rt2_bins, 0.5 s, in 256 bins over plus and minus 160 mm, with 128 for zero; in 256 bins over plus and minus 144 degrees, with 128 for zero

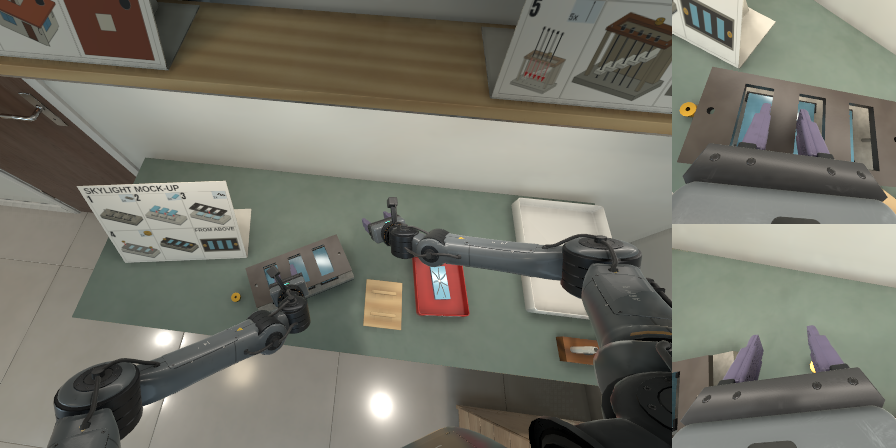R 521 -275 133, 67 -2 -74, -3 -100 0, 63. L 465 46 114, 70 1 -71, 2 -100 0, 38. Base. Camera 215 -21 975, 37 -14 -92, -36 -93 0

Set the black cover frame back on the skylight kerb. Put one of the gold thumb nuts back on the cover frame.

0 128 126 128 128 128 128 84 128 128 124 128 128 128 182 128 128 128
